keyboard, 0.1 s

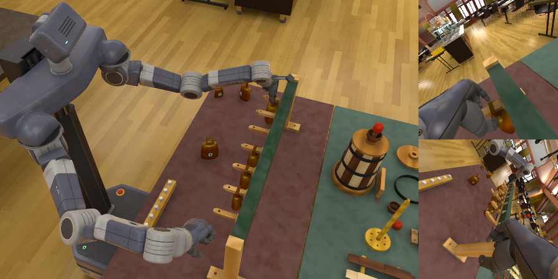R -20 951 440, 32 94 -11, 33 0 95, 18, tips 15 24 125, 15 70 125, 6 43 74, -10 40 66, -22 39 60. L 274 995 1126, 16 99 -4, -35 1 -94, 25, tips 15 -19 124, 15 -74 125, 6 -43 74, -10 -41 65, -21 -39 59. Base. Camera 1256, 0 75 66, 100 0 0

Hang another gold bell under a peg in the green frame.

R> x1 L> a6 r9 w4 q1 l1
